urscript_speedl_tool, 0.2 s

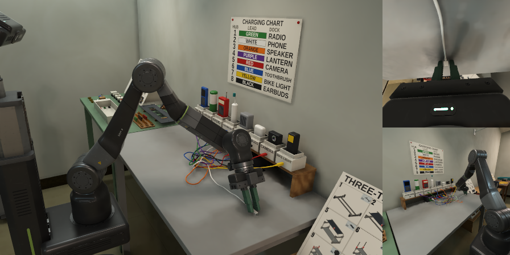R 211 593 829, 23 86 -46, 89 0 46, 16. Base. Camera 610, 0 36 93, 100 -1 0

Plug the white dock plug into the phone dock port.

speedl(in_tool([0.000, 0.000, 0.000, 0.00, 0.00, 0.00]), a=5)
rq_move(255)
set_base([0.000, 0.000, 0.00])
